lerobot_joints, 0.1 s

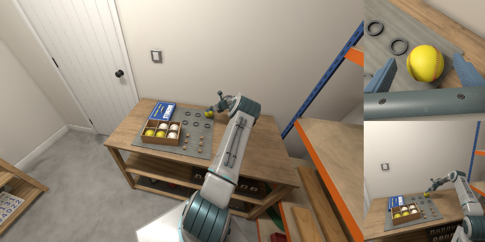R joints 58 63 18 64 -140 -33 -87, 650 -495 107, 71 2 -70, 4 -100 1, 84. Torso joints 519. Base. Head -28 42. Camera -3 111 757, 66 -34 -67, -47 -89 0
{"j1.pos": 58.2, "j2.pos": 63.1, "j3.pos": 17.8, "j4.pos": 63.6, "j5.pos": -139.8, "j6.pos": -32.8, "j7.pos": -86.5, "grip.pos": 76, "t1.pos": 519.2, "forward.pos": 0.0, "left.pos": 0.0, "turn_left.pos": 0.0, "pan.pos": -27.7, "tilt.pos": 42.2}

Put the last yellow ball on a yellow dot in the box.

{"j1.pos": 57.2, "j2.pos": 65.5, "j3.pos": 17.5, "j4.pos": 61.6, "j5.pos": -139.6, "j6.pos": -32.4, "j7.pos": -86.8, "grip.pos": 76, "t1.pos": 519.2, "forward.pos": 0.1, "left.pos": 0.0, "turn_left.pos": 0.0, "pan.pos": -27.7, "tilt.pos": 42.2}
